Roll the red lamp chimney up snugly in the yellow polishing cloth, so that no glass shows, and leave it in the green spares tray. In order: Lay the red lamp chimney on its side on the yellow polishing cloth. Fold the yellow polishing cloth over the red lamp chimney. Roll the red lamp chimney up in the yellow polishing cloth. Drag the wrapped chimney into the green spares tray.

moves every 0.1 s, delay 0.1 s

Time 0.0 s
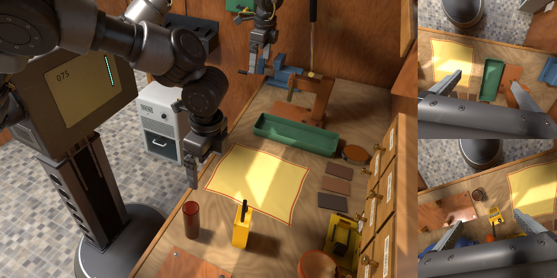C543 R496630356500600500549500587110e436532341 L541620465500600500549500587110e501539512

hold
R500499500
R500496500e500496500 Le502498501
R500492500e500492500 L500501500e503496501
R500488500e500487500 Le505494502
R499485500e500485500 L499501500e506493502
R500482500e500482500 Le506491502
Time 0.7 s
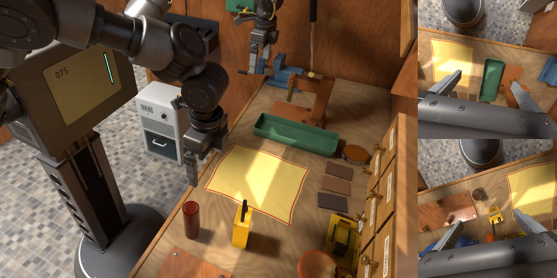C543 R496627356500600500549500587110e436529341 L541621465500600500549500587110e502538512

R500480500e500480500 Le507490502
R500479500e500479500 Le507490502
R499479500e500479499 L500500500e507489501
R499481500e500480499 Le507490501
R500482499e500482500 Le506491501
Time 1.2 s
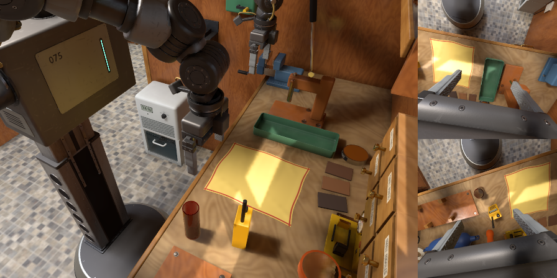C543 R496616356500600500549500587110e436519341 L541621465500600500549500587110e505532513

R500484499e500484500 L500499500e505492501
R500486500e500487500 Le504493500
R500490500e500490500 Le503495500
R500494500 L499499500
hold
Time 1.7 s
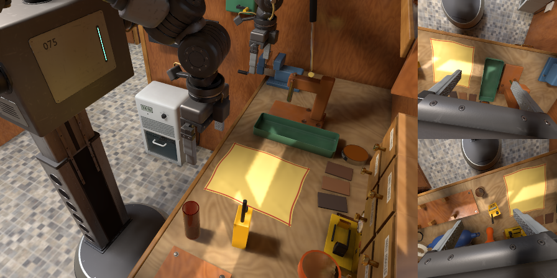C543 R496609356500600500549500587110e436511341 L541621465500600500549500587110e508529513

hold
hold
hold
B500500494
B500500483
B500500470
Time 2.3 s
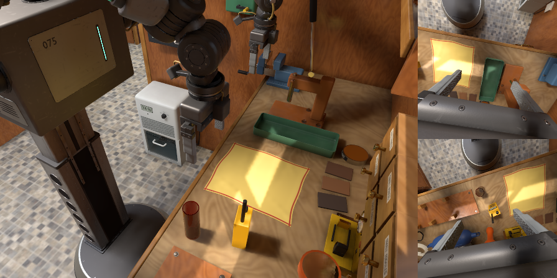C543 R496608355500600500550500587110e436511341 L541620464500600500550500587110e508528513

R499500497 L500499497 B500500458
L500499496 B500500448
R498500497 B500500439
L499500498 B500500433
B500500428
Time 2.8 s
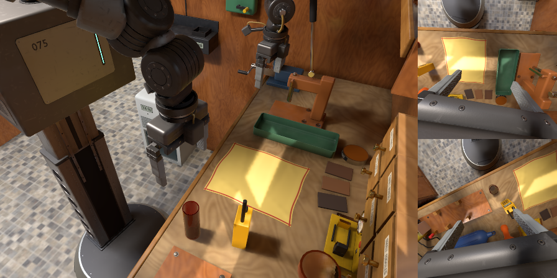C543 R482608338500600500563500577110e420511334 L545620438500600500563500577110e521528491

R499500500 B500500423
L499499500 B500500421
B500500422
L499499499 B500500425
B500500429
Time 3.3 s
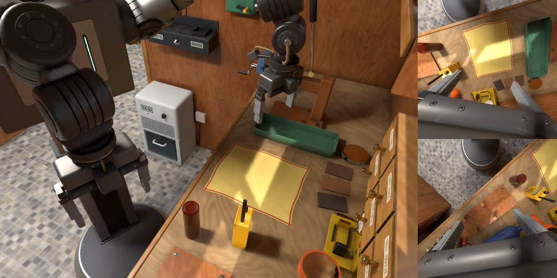C543 R453609314500600500582500557110e393511328 L541621393500600500582500557110e533528451

B500500436
B500500443
R501499502 L501500502 B500500453
B500500464
B500500476
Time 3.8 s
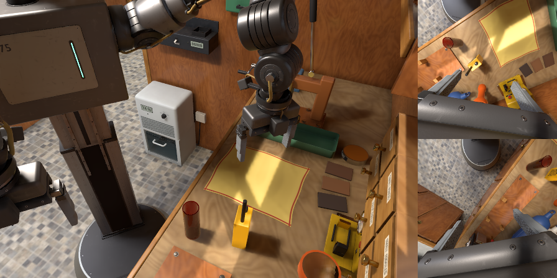C543 R427609303500600500593500538110e369511330 L530620361500600500593500538110e534528417

R502500501 L501500502 B500500487
L501500503
hold
R501499501
hold
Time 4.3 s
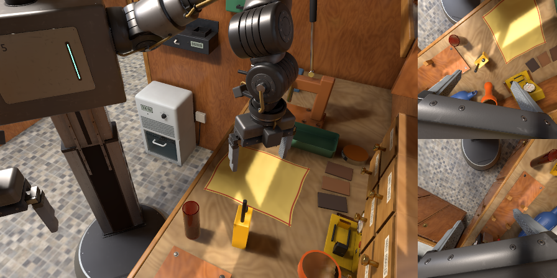C543 R420609301500600500595500532110e365511330 L526621353500600500595500532110e533528411

hold
L496504501497502500475
L493509504492504500500
L491515507488507501500
L489518509485508501500
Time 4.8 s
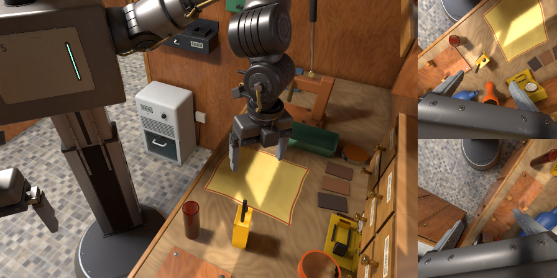C543 R419609301500600500595500532110e365511331 L524622354500600495596501529093e535530414

L487521510483509501500
L485521509483510501500
L484520508483510501500
L484520509483510501500
L484520510483509502500
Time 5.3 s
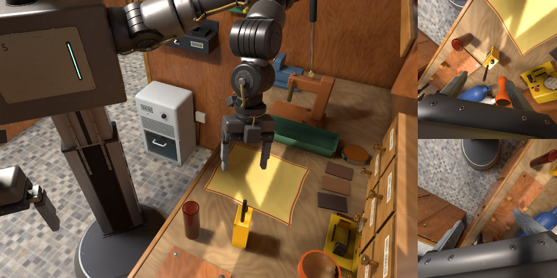C543 R420608301500600500595500532110e365511331 L519632358496595471599508514085e544547434

L484520510482510502500
L485519510482510501500
L485520510483509501500
L484520510483509501500e475585552
L483519510482510501500e464581552
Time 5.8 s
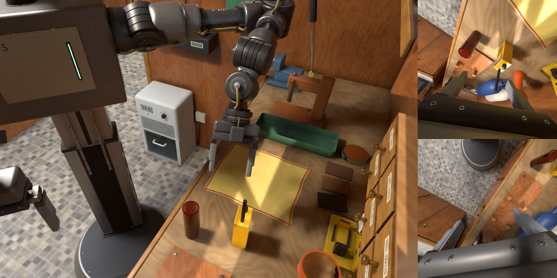C543 R420608301500600500595500532110e365511331 L510643363485580442599512491085e545582459

L483518511482510501500e455573549
L484519511482510501500
L484519511483509501500
L483520511483509501500
L482522508483510501500
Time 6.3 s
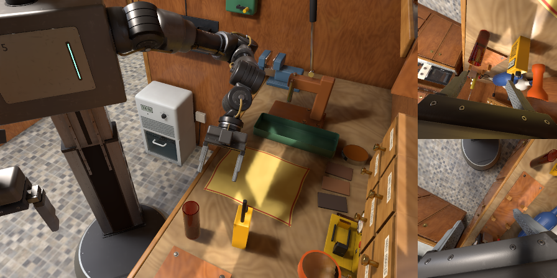C543 R420608301500600500595500532110e365511331 L502653369472559424595508471085e523617483

L481526503483509501500
L481530493487507500500
L482532484492505500500
L486528481496503500500
L490521483
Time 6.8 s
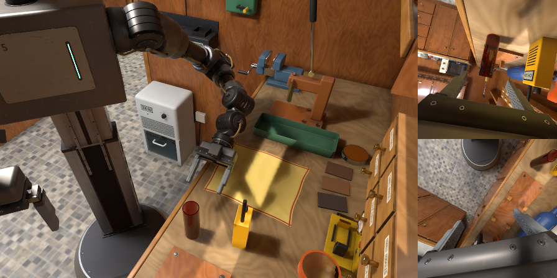C543 R420608301500600500595500532110e365511331 L492666368460538417590500457085e505635486

L495511491
hold
hold
L500499500
hold
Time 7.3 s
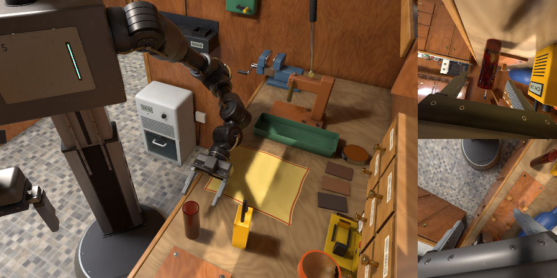C543 R420608301500600500595500532110e365511331 L490672363459537416590500456085e503640482

L498503496
L496508490
L493511483
L492513479
L491513479
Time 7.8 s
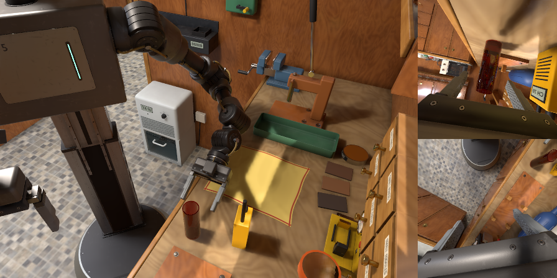C543 R420608301500600500595500532110e365511331 L488675360459537416590500456085e503643478

L491511480
L491508482
L492506484
L494505489
hold
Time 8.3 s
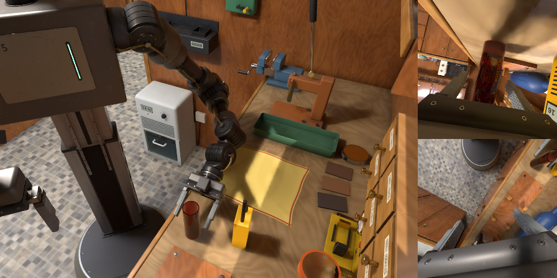C543 R420608301500600500595500532110e365511331 L484680350459537417590500456085e500650469

hold
hold
L500500500500500500460
L500500500500500500460
L500500500500500500460
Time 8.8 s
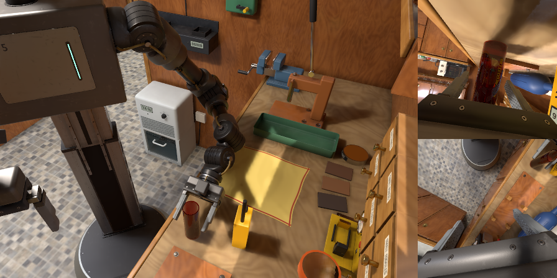C543 R420608301500600500595500532110e365511331 L483681348459537417590500456080e500651467

hold
hold
hold
L499494500
L499485500
L496475502
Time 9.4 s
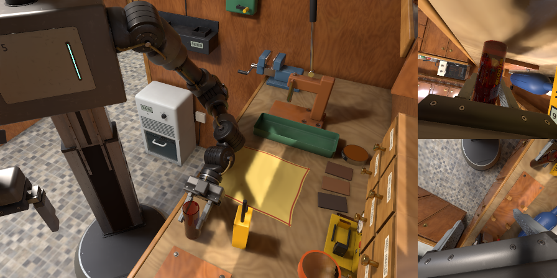C543 R420608301500600500595500532110e365511331 L483681348459537417590500456045e500650467

L491467505
L487467507
L486473507
L490484505
hold
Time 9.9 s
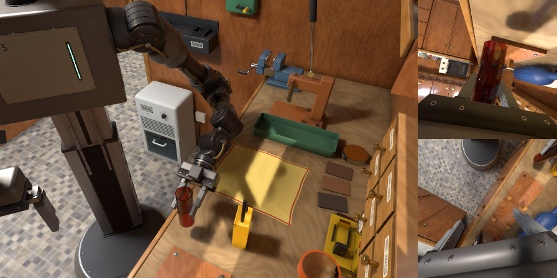C543 R420608301500600500595500532110e365511331 L479667350460538417590500456045e503647470

hold
hold
L503501505503500498500
L507502511507500496500
L512504517511500494500
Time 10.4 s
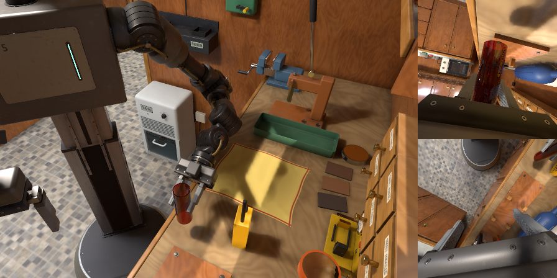C543 R420608301500600500595500532110e365511331 L478665351460538417590500456045e504646471

L515506521514500493500
L517507525516500492500
L518507526517501492500
L518506526517501492500
L518506526517501492500
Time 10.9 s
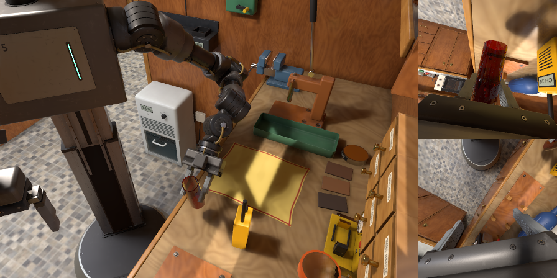C543 R420608301500600500595500532110e365511331 L486668363466562430590499456045e519632472

L518506526517500491500
L518506526517500491500
L518506527517500491500e525467483
L519506527517501492500e522469481
L519506527517501492500
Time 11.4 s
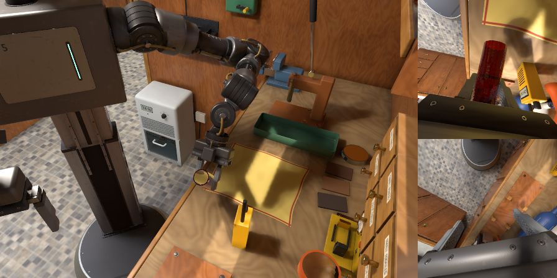C543 R420608301500600500595500532110e365511331 L495671376477584452590499455045e534613467

L521506526517501491500e519471476
L522507525517500491500e516475474
L525507524517500491500e511485475
L525508521516500492500e507495478
L524509518515501493500e506496478
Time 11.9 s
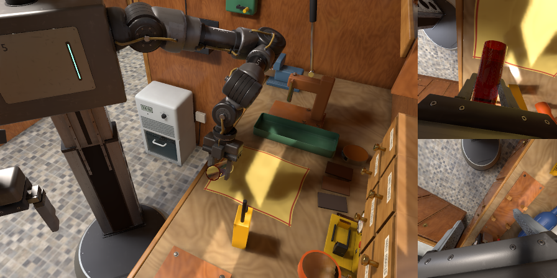C543 R420608301500600500595500532110e365511331 L506675389491597479589499455045e542601455

L523510515514501493500e508489476
L524510513513500493500e508485476
L525510512513500494500e507484475
L526511512513500494500e505487474
L528512511513500493500e505487472
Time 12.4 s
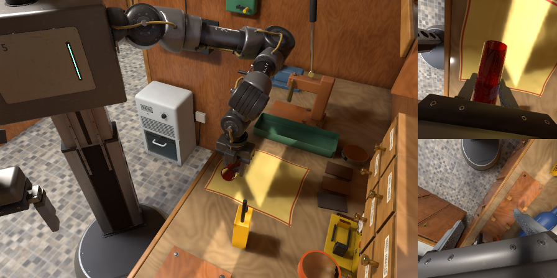C543 R420608301500600500595500532110e365511331 L518679396502600501589499454045e546595444

L529513511514501493500e503491468
L532513512515501492500e502493467
L529511511514501493500e500496469
L523508508511500494500e499498474
L514505505507500496500e499500483
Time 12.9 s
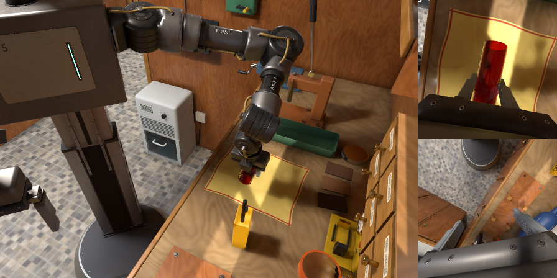C543 R420608301500600500595500532110e365511331 L533686402513596525588500453045e547591429

Le500499493
hold
L499499501
hold
L499501500
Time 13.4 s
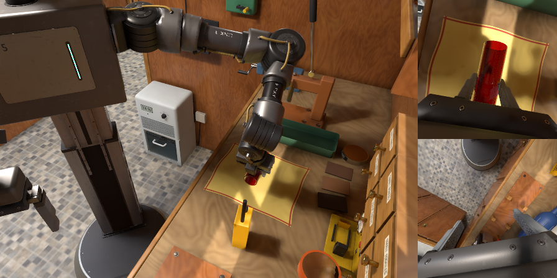C543 R420608301500600500595500532110e365511331 L538688404518593533588500453045e547590425

L498507501
L496514503e499502493
L495516503e499501491
L496513502e499501492
L497510501e499502495
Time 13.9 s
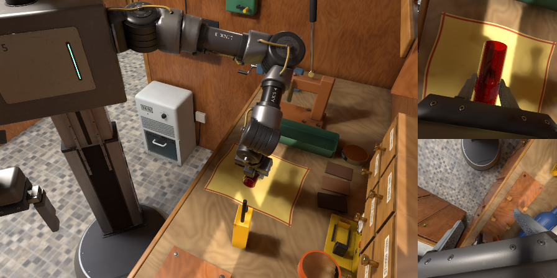C543 R420608301500600500595500532110e365511331 L537693405518593533588500453045e547591423

L499507501500500500512e499502496
L500504500e500499497
Le500499498
hold
hold
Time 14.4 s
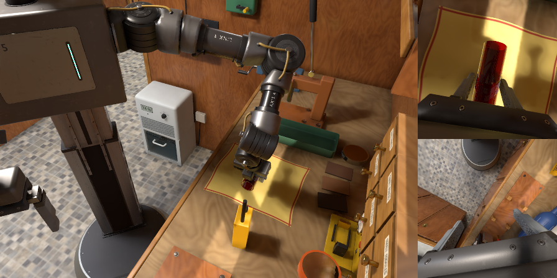C543 R420608301500600500595500532110e365511331 L536696405518593533588500453055e546591421

hold
hold
hold
L500490500
L499479501e503485504
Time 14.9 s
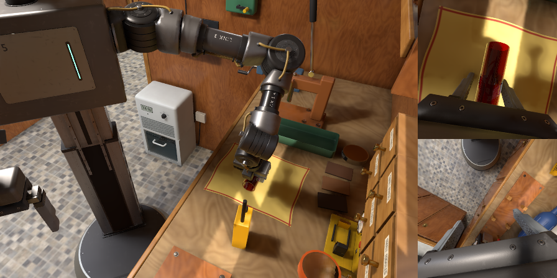C543 R420608301500600500595500532110e365511331 L536696405518593533588500453057e546591421

L494471503497500501500e504479513
L487471508494500503500
L476481514490500505500
L467493520486500507500
L462500523484500509500
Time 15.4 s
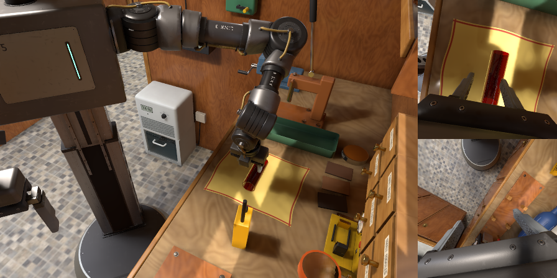C543 R420609301500600500595500532110e365511330 L531684408514596525588499453057e548584431

L462503522484500509484
L467512518487500508500
L473522514490500506500
L483527509
L491526505
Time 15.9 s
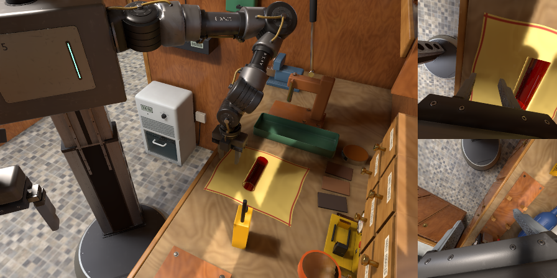C543 R420608301500600500595500532110e365511330 L514689418501600502588500453042e546582454

L497520501
L499513500
L500507501
L499502501499500500500
hold
